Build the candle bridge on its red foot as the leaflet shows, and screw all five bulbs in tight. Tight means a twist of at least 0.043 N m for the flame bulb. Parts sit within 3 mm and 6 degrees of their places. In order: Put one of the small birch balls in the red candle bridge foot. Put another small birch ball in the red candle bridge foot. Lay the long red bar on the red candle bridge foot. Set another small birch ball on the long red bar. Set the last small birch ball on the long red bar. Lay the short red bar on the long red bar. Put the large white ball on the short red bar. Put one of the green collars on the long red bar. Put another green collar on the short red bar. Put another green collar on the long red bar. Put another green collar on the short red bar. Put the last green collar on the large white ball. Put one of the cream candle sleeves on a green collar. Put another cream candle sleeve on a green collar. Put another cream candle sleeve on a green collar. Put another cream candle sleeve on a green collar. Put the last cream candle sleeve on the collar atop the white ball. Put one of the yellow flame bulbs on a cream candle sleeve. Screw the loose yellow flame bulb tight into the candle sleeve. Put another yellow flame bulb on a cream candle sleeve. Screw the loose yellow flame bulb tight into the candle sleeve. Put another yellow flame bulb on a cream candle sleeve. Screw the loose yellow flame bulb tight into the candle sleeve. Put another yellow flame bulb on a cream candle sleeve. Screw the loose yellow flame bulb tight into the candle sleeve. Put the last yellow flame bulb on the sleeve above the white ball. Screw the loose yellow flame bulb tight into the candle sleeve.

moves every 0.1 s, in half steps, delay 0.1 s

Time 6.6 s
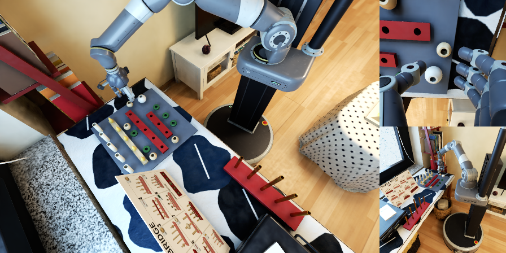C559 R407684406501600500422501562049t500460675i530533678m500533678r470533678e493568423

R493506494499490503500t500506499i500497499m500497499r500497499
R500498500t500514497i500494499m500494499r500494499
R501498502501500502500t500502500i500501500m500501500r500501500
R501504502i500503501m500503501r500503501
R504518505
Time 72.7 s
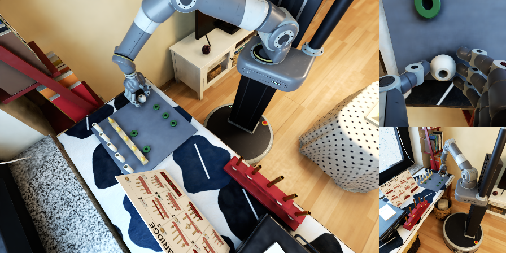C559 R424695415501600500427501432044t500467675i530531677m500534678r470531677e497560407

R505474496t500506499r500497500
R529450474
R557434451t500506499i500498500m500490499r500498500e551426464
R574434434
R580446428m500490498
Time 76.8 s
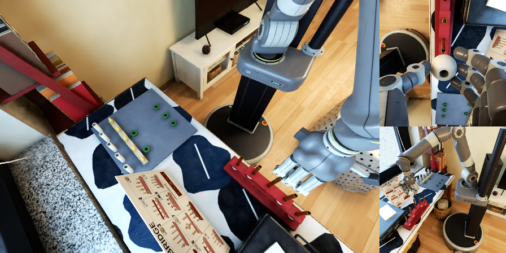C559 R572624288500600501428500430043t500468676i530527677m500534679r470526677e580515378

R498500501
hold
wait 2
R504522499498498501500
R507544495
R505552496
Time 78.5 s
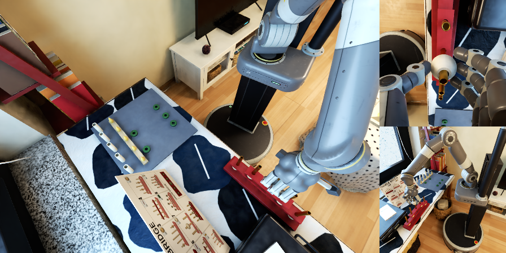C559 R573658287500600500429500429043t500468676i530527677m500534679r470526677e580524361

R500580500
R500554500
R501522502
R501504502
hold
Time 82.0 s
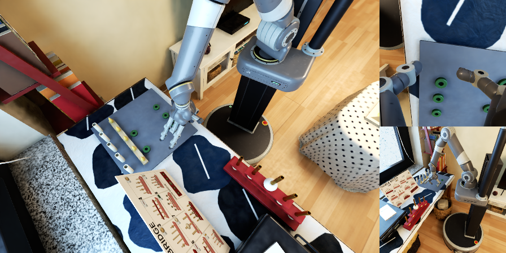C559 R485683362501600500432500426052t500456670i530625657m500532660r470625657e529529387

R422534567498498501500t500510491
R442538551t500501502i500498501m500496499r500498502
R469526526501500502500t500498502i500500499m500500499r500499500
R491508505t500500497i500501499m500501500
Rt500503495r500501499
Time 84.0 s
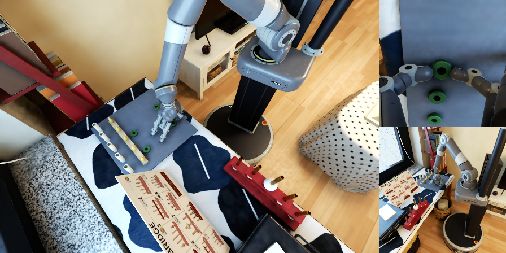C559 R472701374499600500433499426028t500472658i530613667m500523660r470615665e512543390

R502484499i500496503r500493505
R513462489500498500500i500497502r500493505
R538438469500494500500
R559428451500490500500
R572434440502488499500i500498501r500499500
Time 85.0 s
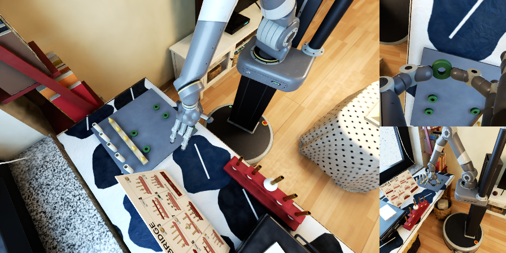C559 R501674350499600500445499416028t500472658i530603673m500523660r470603673e543522384

R580452432501488497500i500496502
R580454434499488498500
R578454435499490498500i500496502r500498501
R578452433499490498500
R580452432500488500500i500497501
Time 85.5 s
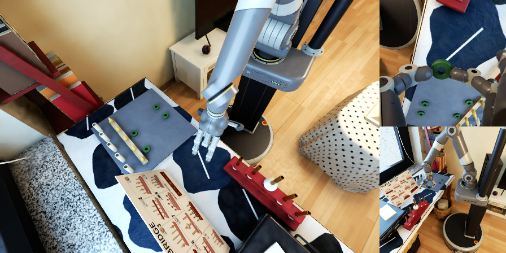C559 R526660329499600500455499410028t500472658i530599675m500523660r470599675e558516384

R580456434502488499500
R581458432501488497500i500497501r500499500
R575470436499490498500
R563486445500490500500
R546498462i500499500r500497501
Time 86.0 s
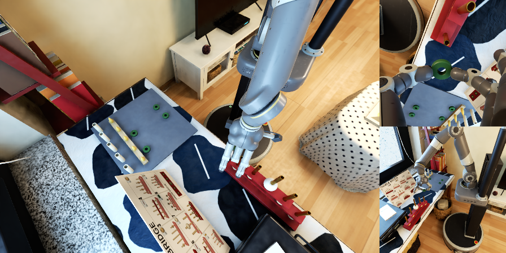C559 R546652313499600501465500406028t500472658i530595676m500523660r470597675e567515382

R520502484499498498500
hold
hold
hold
R503538497
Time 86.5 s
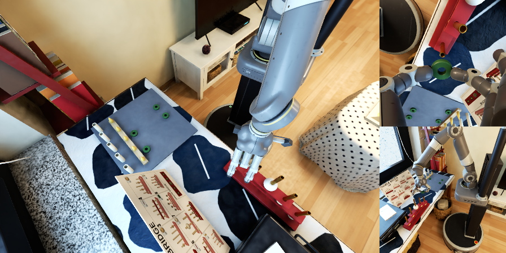C559 R547652312500600500465500406028t500472658i530595676m500523660r470595676e567515381

R503570497497500499500
R501562497
R503534501
R501522504
R500528500
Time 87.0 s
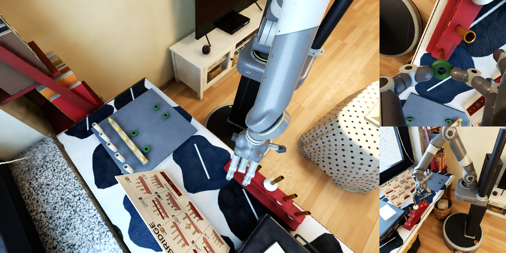C559 R548665312500600499465499406028t500472658i530595676m500523660r470595676e563520373

R499550498
R500572500
R500582500
R500576500500500500500t500503499m500495498
R500550500t500501499m500498499
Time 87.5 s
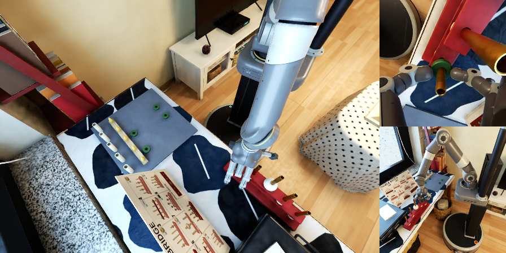C559 R548685311500600500465500406028t500472658i530595676m500523660r470595676e559529360

R501522502t500499500m500501500
Rt500498500m500503500
Rt500496500m500504500
Rt500495500i500512494m500508500r500512494
R500500500i500520489m500506500r500517491
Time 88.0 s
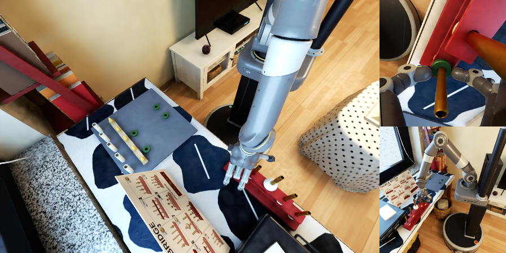C559 R548687312500600500465500406035t500468658i530597675m500527660r470597675e559531358

Rt500498500r500517490
Ri500515490r500516489
R493496505i500512491r500513490
R464482530i500509493r500510492
R432468559
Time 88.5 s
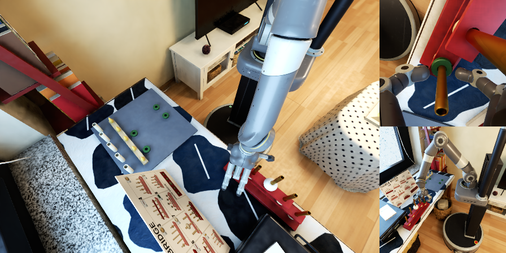C559 R542684316500600500465500406041t500466658i530623658m500531660r470623659e557529361

R412474575i500502498
R409490578
R408502579i500501499r500501499
R408504581500502500500i500503497
R406504581
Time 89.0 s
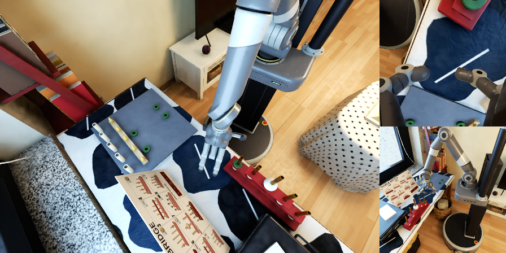C559 R517682338501600499465499406041t500466658i530622659m500531660r470624657e543525376

R408504579
R408506579503502501500
R408506581
R408506581
R406504580
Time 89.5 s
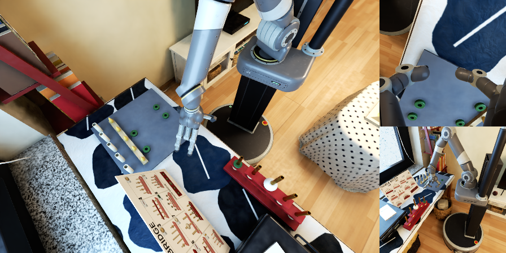C559 R494683358500600500464500407041t500466658i530622659m500531660r470625657e530528389

R408506579500502500500
R408508579
R408510581
R411514577501502502500
R424524566
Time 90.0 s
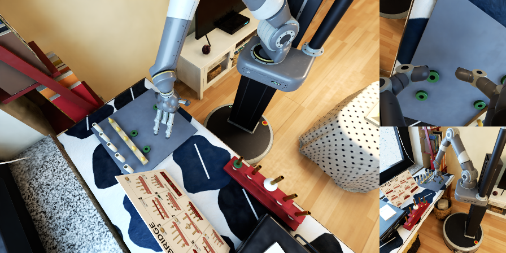C559 R466687382501600500463500407041t500466658i530622659m500531660r470625657e517534403

R443530549
R469520526
R490506508
hold
hold
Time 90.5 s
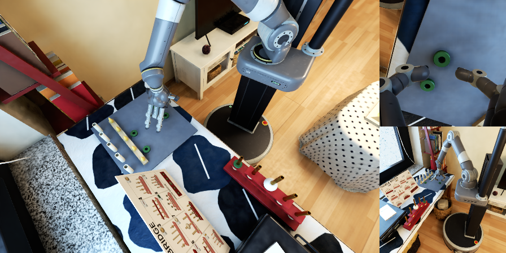C559 R460690387500600500463500407041t500466658i530622659m500531660r470625657e511539407

hold
hold
R503528501
R503556501
R500552500
R498532501t500505500i500503498m500495500
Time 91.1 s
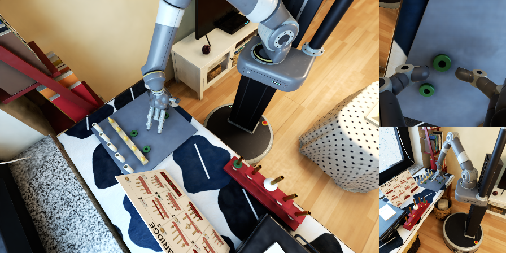C559 R460698387500600500462500407041t500466658i530622659m500531660r470625657e507545405

R501516502t500506500
R503508501m500495500
Rt500504500m500495500
Rm500495500
Rt500498500m500499500
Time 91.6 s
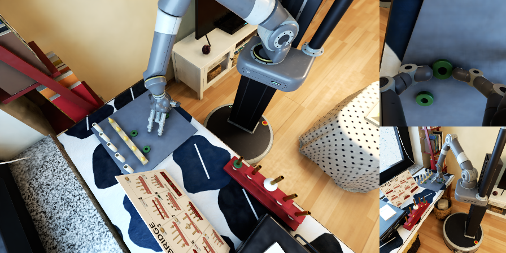C559 R460701387500600500462500407030t500472658i530624657m500525661r470625657e506546405

Rt500500499i500498502m500497498r500498502
R500500500t500502498i500493506m500495497r500493506
R500490500t500504498i500493506m500494497r500493506
R505474496i500492506m500494498r500492506
R527448475i500492506r500492506
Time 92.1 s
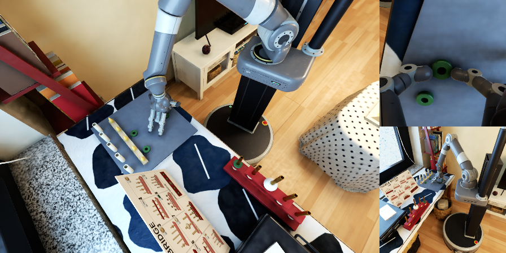C559 R460700387500600500462500407029t500471658i530618662m500524660r470619662e507544405

R554428450i500492506r500492506
R572428435i500492505r500492505
R580440428i500492505r500492505
R581448425i500492505r500492505
R583450425i500492505r500492505
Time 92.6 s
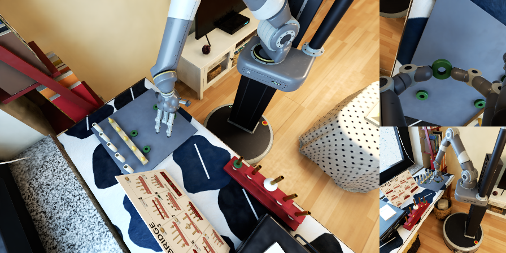C559 R480681369499600500462499407029t500471658i530605671m500523660r470605671e525528397

R585452424i500493504r500493504
R585452424501498497500
R585452424
R585452424
R583454425
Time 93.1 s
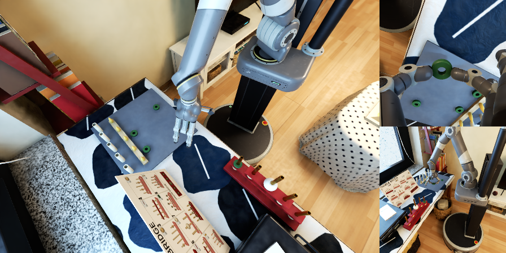C559 R501669350500600500463500407029t500471658i530598675m500523660r470599675e544519391

R583454425
R583452425
R585452424500498500500
R583452425i500498500r500499500
R583452425
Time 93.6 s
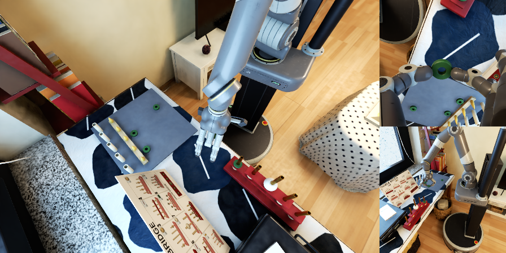C559 R525655330499600500464500407029t500471658i530598675m500523660r470598675e559514388

R583454425i500498501r500498500
R585454424499498498500i500498501r500497501
R585456424
R583462425
R573478433
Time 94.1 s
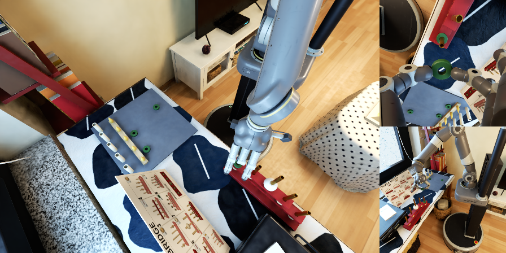C559 R548643309499600500464500407029t500471658i530595676m500523660r470595676e567514384

R559496446
R534502470e496508482
hold
hold
hold
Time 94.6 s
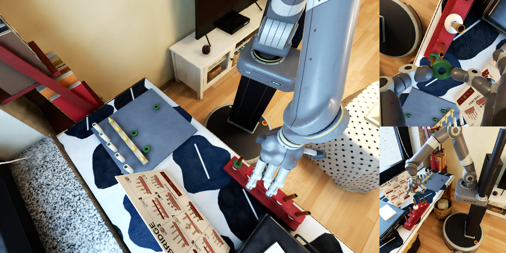C559 R559641299500600500464500407029t500471658i530594676m500523660r470595676e567516380

R504520499499498498500
R506540500
R504546500
R502540499498500501500
R500534500
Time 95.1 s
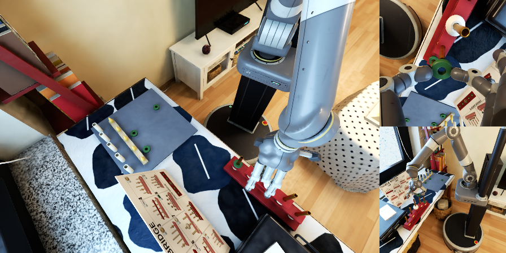C559 R560649299501600500465500406029t500471658i530594676m500523660r470595676e565518375

R501528502
R501524502
R500528500
R499548498
R500570500
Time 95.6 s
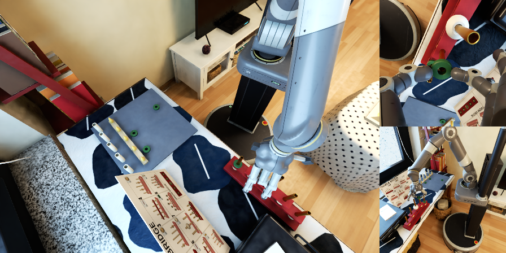C559 R560658299500600500465500406029t500471658i530594676m500523660r470595676e563522370

R500582500t500504499m500494498
R500578500t500503499m500495498
R500550500t500501499m500498499
R500520500t500499500m500501500
R501504502t500498500m500502500
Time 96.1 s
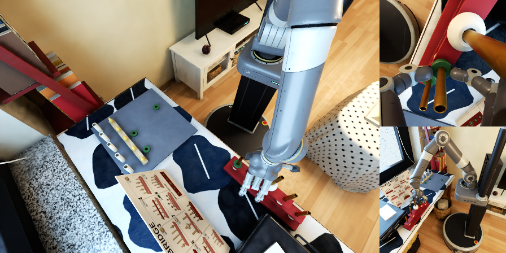C559 R560676299500600500465500406028t500471658i530594676m500523660r470595676e560529360

Rt500496500m500504500
Rt500495500i500513494m500507500r500512494
Rt500497500i500517491m500506500r500520489
Ri500517490r500522486
Ri500514490m500502500r500516489
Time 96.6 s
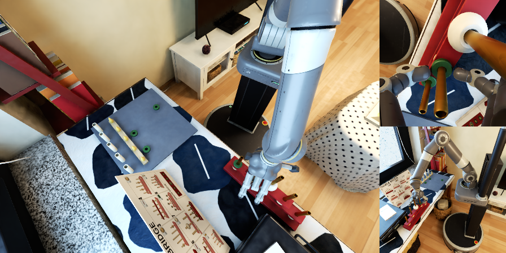C559 R560676299500600499465500406039t500467658i530610669m500530660r470612667e561529360

R496492501500498500500t500499500i500513490r500511491
R480454516500492500500i500510492m500501500
R460420536500484500500i500506495r500504497
R435430560500482500500i500503497
R417464575502482499500r500501499
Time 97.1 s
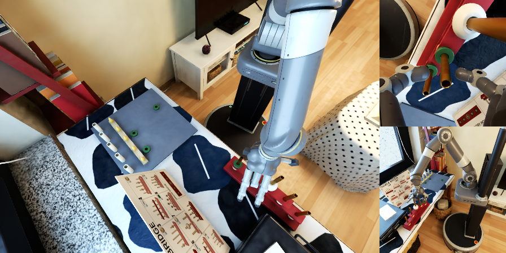C559 R554665304500600499473499404041t500466658i530623658m500531660r470624657e559521373

R406496581502482499500
R405512584502482499500
R406518586502482499500
R406520586503482501500
R407522583501482502500
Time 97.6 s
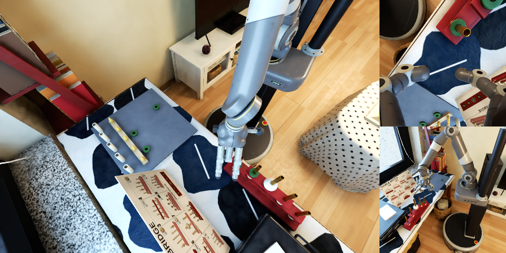C559 R528665327501600499491499400042t500466658i530624657m500531660r470624657e549518386

R407524583500482500500
R408524585500482500500
R407522583501482502500
R407522583501482502500
R407522583501482502500
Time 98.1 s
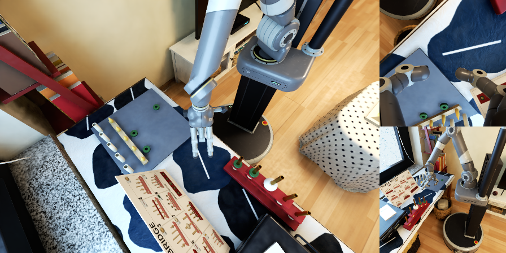C559 R502671350501600499509499400042t500466658i530624657m500531660r470624657e535522396

R405522584501482502500e445524548
R407522583501482502500
R409524583501482502500
R407524583501482502500
R407522583501484502500
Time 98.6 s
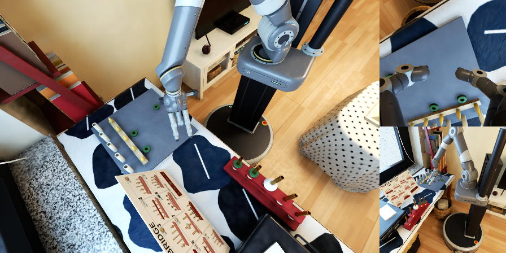C559 R476678373500600499527499404042t500466658i530624657m500531660r470624657e520530410

R408524585500484500500
R407528583500482500500
R410532580501482502500
R426538566501484502500
R446540550501488502500
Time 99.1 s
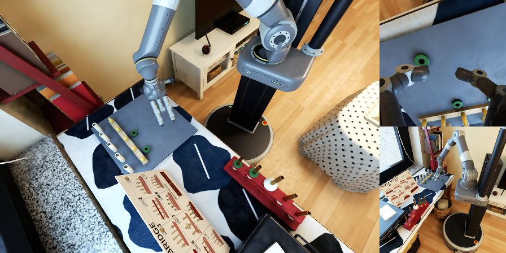C559 R451686396501600499543499410042t500466658i530624657m500531660r470624657e507543425

R469526526501494502500
hold
hold
R504498499501500502500
R500502500
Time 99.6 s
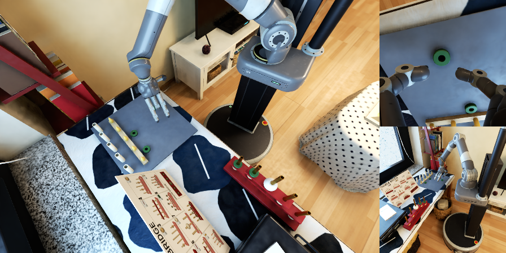C559 R445690401501600499547499412042t500466658i530624657m500531660r470624657e505547426

R503518501501500502500
R508532504503500501500
R505534502
R502528499
R500524500
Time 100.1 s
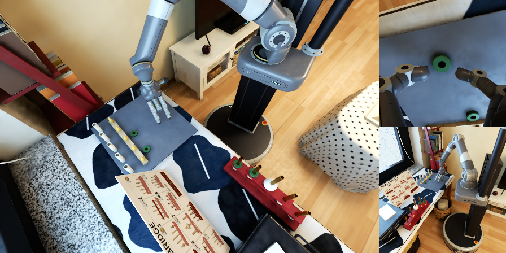C559 R446697402500600501547500412042t500466658i530624657m500531660r470624657e502550425

R500524500t500505500m500496500
R500516500t500508500m500493500
R500508500t500503500i500498502m500497499r500498502
Rt500502500i500501500m500497500r500501500
Rt500502500m500495500
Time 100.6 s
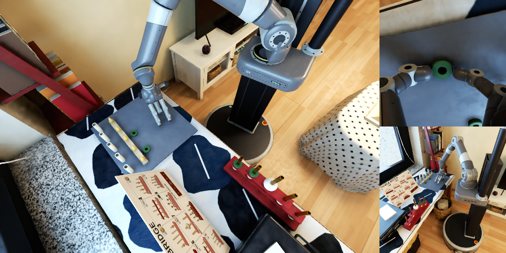C559 R446701402500600501547501412032t500471658i530624657m500526660r470624657e500553424

Rt500503500
Rt500504500m500496500
Rt500501499i500500499m500498499r500500499
Rt500502498i500497502m500495497r500497502
R502498499i500493506m500494497r500493506
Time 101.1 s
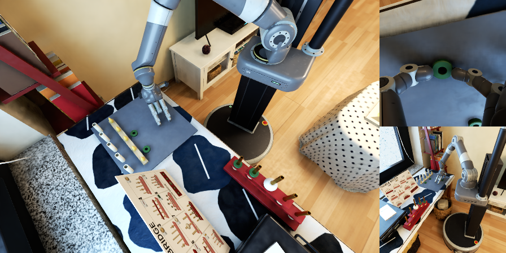C559 R446701402500600501547501412029t500472658i530620661m500524660r470620661e500553425

R500488500t500504498i500493506m500493497r500493505
R503472497i500494504m500494498r500494504
R521442482500492500500i500495504r500495503
R543414461500482500500i500495503r500492505
R565416440500480500500i500494504r500492505
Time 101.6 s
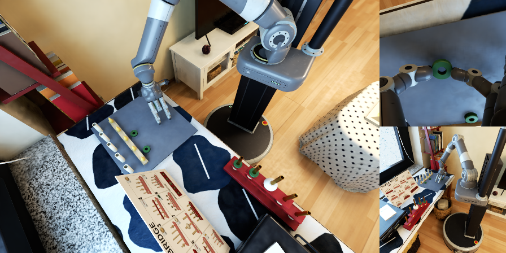C559 R449692399499600500551501414029t500472658i530610668m500524660r470610668e507543424

R578434429500480500500r500492505
R584450420501478497500i500495503r500494503
R587458417501478497500i500498501
R590462416499480498500i500499501r500497501
R591464417499480498500i500498501r500496502
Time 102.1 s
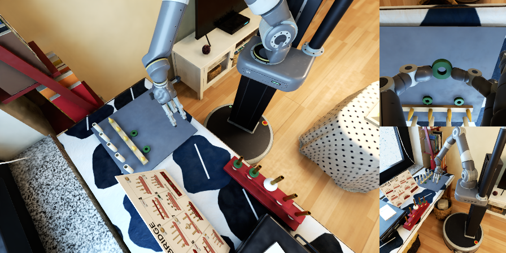C559 R471676378499600501567501426029t500472658i530604673m500524660r470600674e522528414

R589466418499480498500i500499500r500496502
R589466416499480498500i500502499r500496502
R589464416501478497500i500499500
R589464416501478497500
R591466417499480498500i500500499e536484476
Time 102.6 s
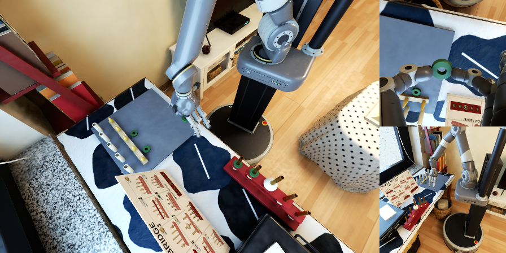C559 R496666355499600501581501441029t500472658i530602673m500524660r470595676e535520405

R589466416499480498500i500498501e534486477
R589466418499480498500i500496502e533488473
R589466416499480498500e529492474
R589464416500480500500e524494474
R589464418499478498500i500497501e521498471
